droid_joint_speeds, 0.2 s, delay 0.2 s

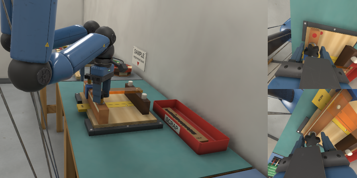R joints -29 -17 125 0 -109 -97, 291 -99 993, 0 0 -100, 81 59 0, 59. L joints -19 -11 121 0 -110 97, 340 126 993, -1 0 -100, 98 -21 -1, 59. Torso joints 845. Base. Camera -86 -839 1326, 55 77 -33, 83 -55 10

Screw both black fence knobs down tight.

[0.00, 0.00, 0.00, 0.00, 0.00, 0.00, 0.65, 0.00, 0.00, 0.00, 0.00, 0.00, 0.00, 0.65, 0.000, 0.000, 0.000, 0.00]
